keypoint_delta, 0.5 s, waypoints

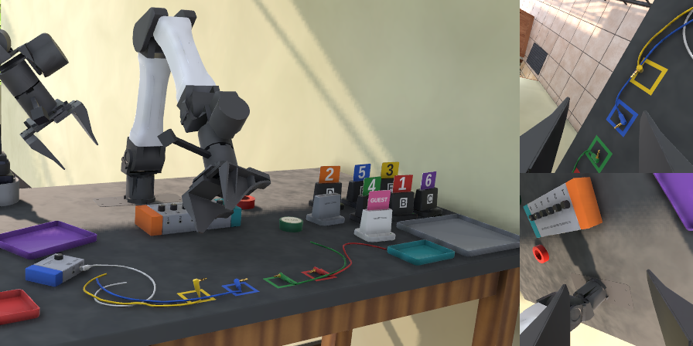R -327 290 1318, 55 80 23, -71 60 -37, 75. L -49 321 1072, 26 62 -74, -62 69 37, 68. Camera 434, 2 22 97, 100 -8 0

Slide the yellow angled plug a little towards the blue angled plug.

R500500501501499497500500499 L486543436555447466471470487
